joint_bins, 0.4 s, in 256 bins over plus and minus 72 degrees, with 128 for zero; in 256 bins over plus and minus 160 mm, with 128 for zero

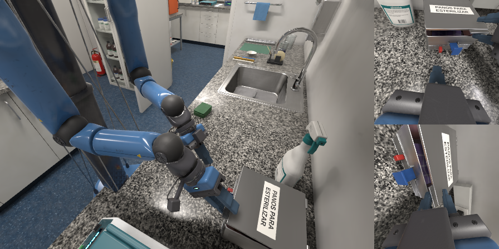R joints -3 6 98 -7 -54 -81, 642 -210 121, 77 -6 -64, 64 -5 77, 30. L joints -36 6 96 -15 -59 20, 545 -66 92, 67 -22 -71, -32 -95 0, 0. Torso joints 815. Base. Camera 614 -431 580, -28 70 -66, 93 38 1

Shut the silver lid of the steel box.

128 127 124 128 132 129 81 128 128 128 128 128 128 0 128 128 128 128
